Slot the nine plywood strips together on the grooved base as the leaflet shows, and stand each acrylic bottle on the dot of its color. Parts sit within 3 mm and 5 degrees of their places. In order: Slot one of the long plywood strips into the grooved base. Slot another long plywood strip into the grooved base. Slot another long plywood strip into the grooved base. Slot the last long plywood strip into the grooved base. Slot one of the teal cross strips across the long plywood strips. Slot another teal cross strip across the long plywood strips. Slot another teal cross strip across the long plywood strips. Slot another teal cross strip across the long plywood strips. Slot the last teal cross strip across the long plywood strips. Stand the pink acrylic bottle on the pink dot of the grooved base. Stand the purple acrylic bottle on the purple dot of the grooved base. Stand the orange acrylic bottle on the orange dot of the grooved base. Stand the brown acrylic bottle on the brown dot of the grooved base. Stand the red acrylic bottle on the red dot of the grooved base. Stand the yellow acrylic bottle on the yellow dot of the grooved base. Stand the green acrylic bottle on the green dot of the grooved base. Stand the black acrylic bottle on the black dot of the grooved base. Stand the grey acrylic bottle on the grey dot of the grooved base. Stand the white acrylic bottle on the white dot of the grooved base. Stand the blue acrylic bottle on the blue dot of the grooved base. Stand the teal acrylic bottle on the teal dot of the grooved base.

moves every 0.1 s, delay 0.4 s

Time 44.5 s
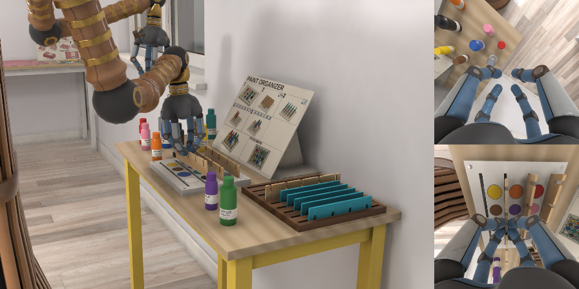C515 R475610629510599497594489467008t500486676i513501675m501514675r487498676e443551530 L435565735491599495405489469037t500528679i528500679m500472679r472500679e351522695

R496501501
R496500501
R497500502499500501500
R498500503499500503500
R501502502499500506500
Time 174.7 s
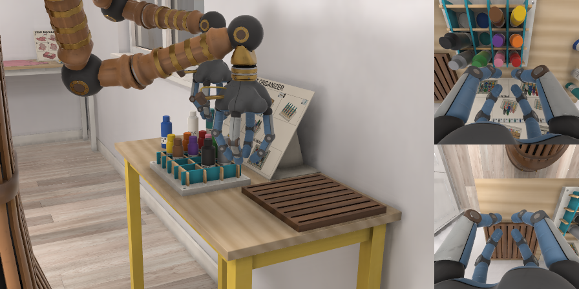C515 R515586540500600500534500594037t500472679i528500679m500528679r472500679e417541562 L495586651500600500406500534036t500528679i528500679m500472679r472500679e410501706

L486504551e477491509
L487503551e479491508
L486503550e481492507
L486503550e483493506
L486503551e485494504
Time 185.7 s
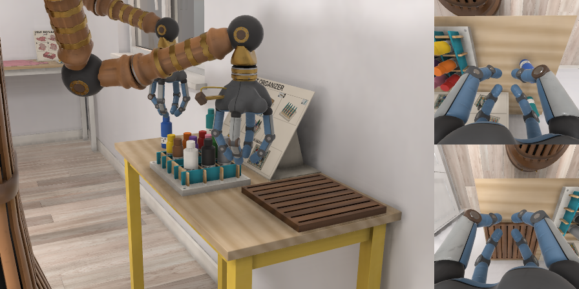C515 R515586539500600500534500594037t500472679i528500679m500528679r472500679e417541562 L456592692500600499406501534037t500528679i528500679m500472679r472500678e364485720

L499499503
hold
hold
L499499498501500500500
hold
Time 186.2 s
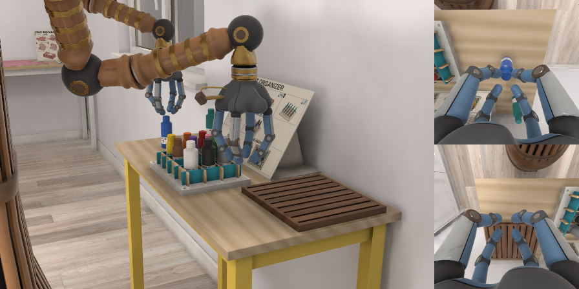C515 R515586539500600500534500594037t500472679i528500679m500528679r472500679e417541562 L452594707500600499406501534037t500528679i528500679m500472679r472500678e357482721

L499504498
L499512496501500501500
L499517496e508508498
L499516498501500500500e506508498
L499511499e503507498
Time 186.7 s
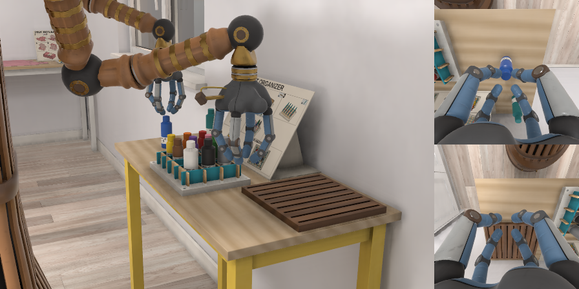C515 R515586539500600500534500594037t500472679i528500679m500528679r472500679e417541562 L452594707500600500406500533037t500528679i528500679m500472679r472500678e357482721

L499505498e502504499
hold
hold
hold
Lt500496500i494500500m500505500r504500500
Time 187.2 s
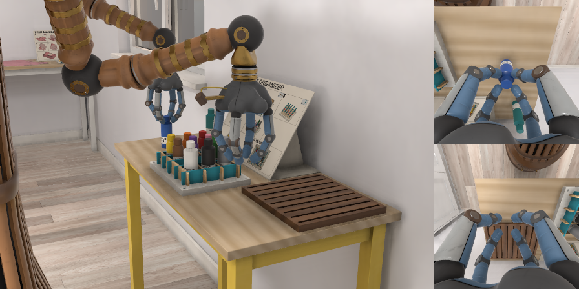C515 R515586539500600500534500594037t500472679i528500679m500528679r472500679e417542562 L452602706499600500406499534037t500528679i528500679m500472679r472500678e359486720

hold
Lt500496500i494500499m500505499r504500500
Lt500496500i494500499m500506499r505500500
Lt500496500i494500500m500505500
Lt500496500r505500500
Lt500495500i500499500m500499500r502500500
Lt500497498i494500496m500505497r505500497
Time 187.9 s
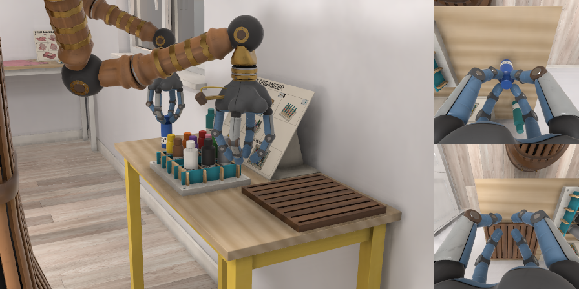C515 R515586539500600500534500594037t500472679i528500679m500528679r472500679e417542562 L452602706500600501406499534029t500524679i523500679m500476679r475500679e359486720

Lt500493496i486500492m500513493r512500493
Lt500491494i481500490m500519490r517501491
L500493497t500492496i486500493m500514493r513500494
L500483495r513500494
L503475486
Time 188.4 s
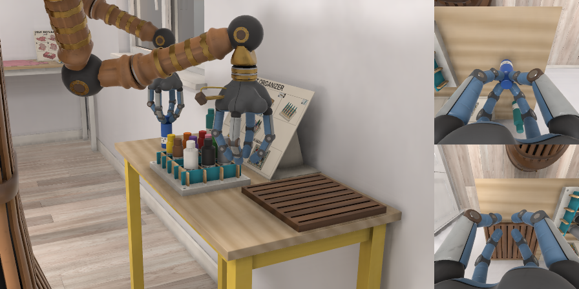C515 R515586539500600500534500594037t500472679i528500679m500528679r472500679e417542562 L452602706500600501406499533022t500520679i520500679m500478679r478499679e359486720

L507471471
L510470459t500491495i484499491m501515492r514500492
L511472454t500490494i483499490m501516491r516499491e518497503
L512474452t500488493i481499489m501518490r518499490e522500502
L512475452m500518490r518500490e525502501
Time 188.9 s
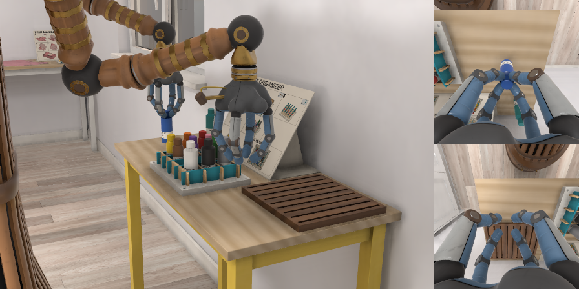C515 R515586539500600500534500594037t500472679i528500679m500528679r472500679e417542562 L453594702500600501406500533020t500520678i519501679m500480678r479500679e359483721

L512476452t500489494e528503500
L512477451e532504499
L513478450e535507497
L513480450e538509495
L514483449e541511492
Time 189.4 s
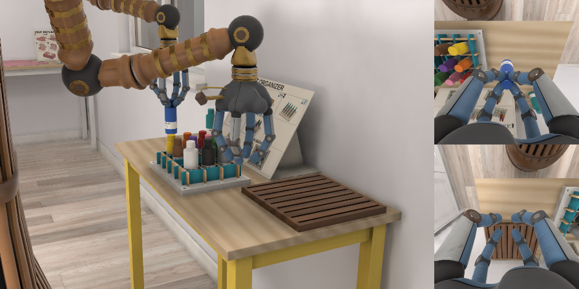C515 R515586539500600500534500594037t500472679i528500679m500528679r472500679e417541562 L459580677500600501406499533020t500520678i519500679m500480678r479500678e368482722

L515486449e545511489
L516488448e548512485
L516492448e548514482
L516497449e546516478
L514505450e542518476
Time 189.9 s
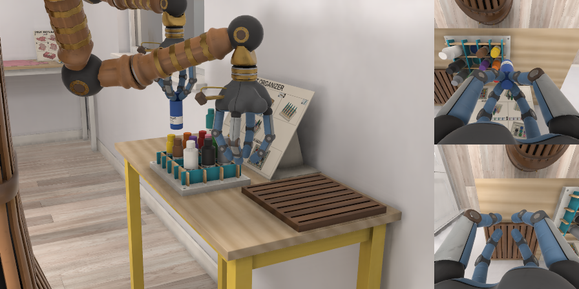C515 R515586539500600500534500594037t500472679i528500679m500528679r472500679e417541562 L467569650500600501406499533020t500520678i519500679m500480678r479500678e388486719

L508517458e530519477
L500531469e514522481
L495535481e502520487
L495530492e497514493
L497519497e496507497
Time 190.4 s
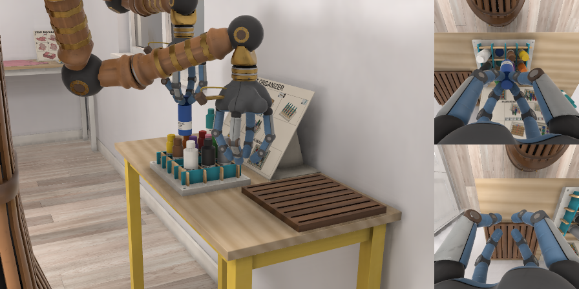C515 R515586539500600500534500594037t500472679i528500679m500528679r472500679e417541562 L475569623499600501406499533020t500520678i519500679m500480678r479500678e414494708

L499507499
hold
hold
hold
L499503498499500500500
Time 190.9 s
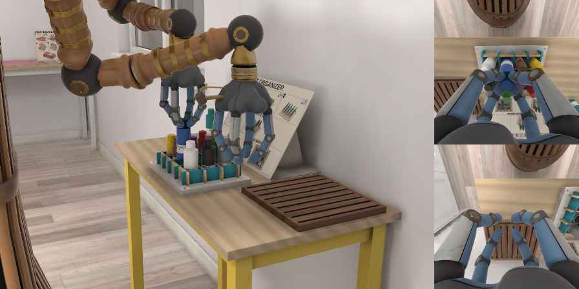C515 R515586540500600500534500594037t500472679i528500679m500528679r472500679e416541562 L474584616499600501406499533020t500520678i519500679m500480678r479500678e417503701

L499508497
L499513498499500499500
L499516499
L499518499
L499517498
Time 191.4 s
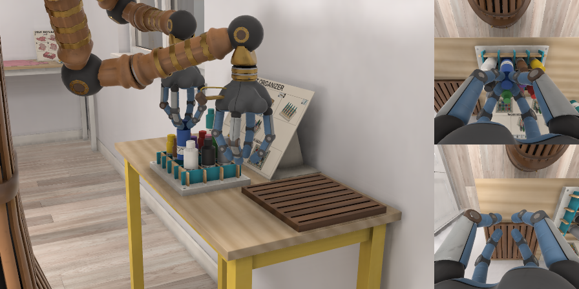C515 R515586539500600500534500594037t500472679i528500679m500528679r472500679e417541562 L474585616499600500406500534020t500520678i519500679m500480678r479500678e416503701

L500513499
L500509499
L499505499
L499502499
hold
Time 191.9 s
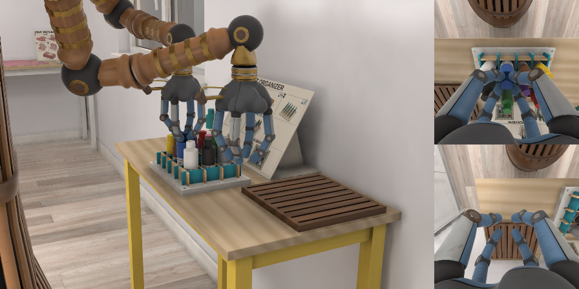C515 R515586539500600500534500594037t500472679i528500679m500528679r472500679e417541562 L474595616500600499406500534020t500520678i519500679m500480678r479500678e414507700

hold
L499501499t500492496i485499492m501514493r513499493
Lt500497499i495500498m500505498r505500498
Lt500501500i501500500m500499500r499500500
Lt500501500i501500500m500499500r499500500
L499500499t500502500i502500500m500498500r498500500
L500497498t500502500i502500500m500498500r498500500
L500487498t500506500i507500500m500494500r494500500
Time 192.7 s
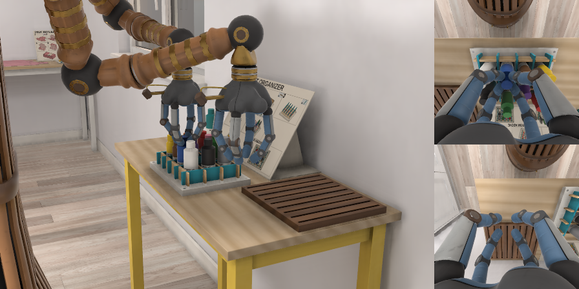C515 R515586539500600500534500594037t500472679i528500679m500528679r472500679e417541562 L474597616500600499406501534021t500520678i519500679m500480679r479500678e413508699

L499477501
L500475510r496500500e501485511
L503478520
L505484534t500501500
L506491545
L507497550
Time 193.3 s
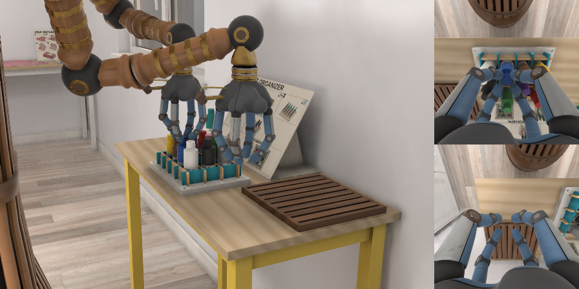C515 R515586539500600500534500594037t500472679i528500679m500528679r472500679e417541562 L474592616500600499406501534032t500526678i526500679m500474679r473500678e414507700

L507500550
L507502550e482483514
L507503550
L508503550
L507503550
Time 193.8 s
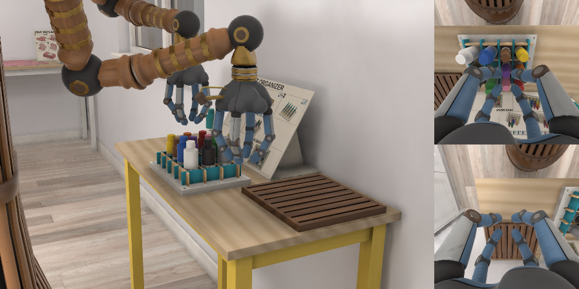C515 R515586540500600500534500594037t500472679i528500679m500528679r472500679e417542562 L477585637500600499406501534036t500528678i528500679m500472679r472500679e405497710

L507503550
L507503550e492489506
L507503550e495489505
L507503550e496492504
L507503550e498495502
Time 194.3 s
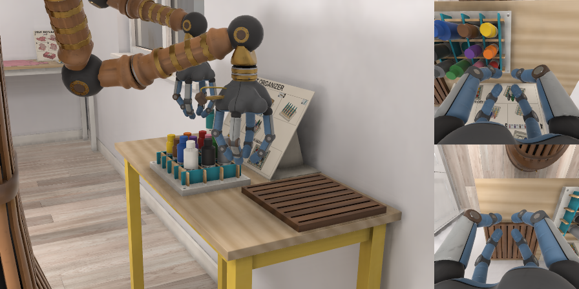C515 R515586539500600500534500594037t500472679i528500679m500528679r472500679e417542562 L482587665500600499406500534036t500528678i528500679m500472679r472500679e395490717

L507503550e500497501
L507503550e503497501
L507503550e505498500
L507503550e508498499
L506503549e511500498
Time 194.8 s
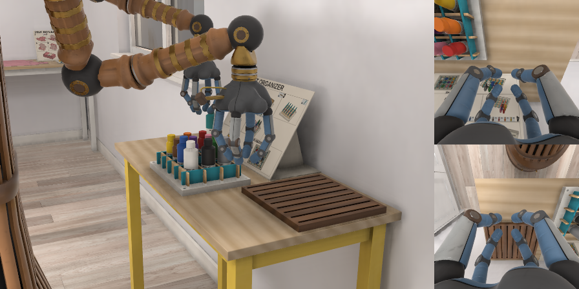C515 R515586539500600500534500594037t500472679i528500679m500528679r472500679e417541562 L486590693500600498406500534036t500528678i528500679m500472679r472500679e391485719

L507503548e513501497
L506503546e515501497
L505502536
L503500523
L501499510502500500500
